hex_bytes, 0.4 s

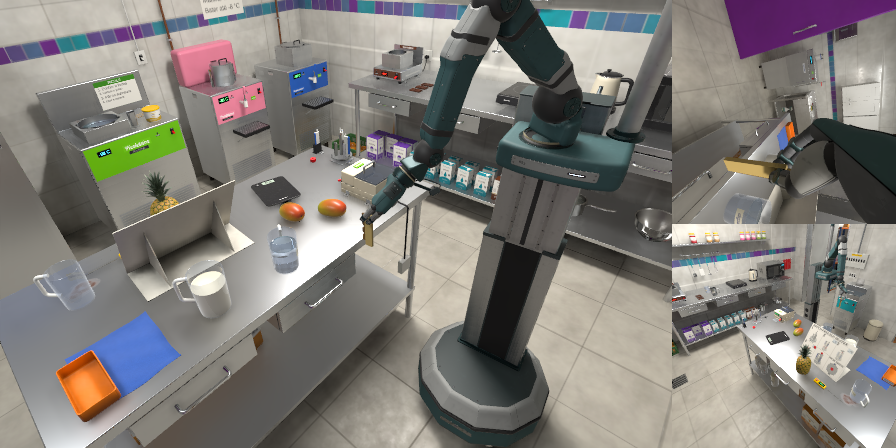R 59 622 875, -47 81 34, -59 0 -80, 1, tips 16 37 123, 21 54 125, 6 54 125. Base. Camera 1823, -3 59 81, 100 5 0

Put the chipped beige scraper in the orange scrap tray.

800800800800800800FFF800800800800800800800800800E197D9752
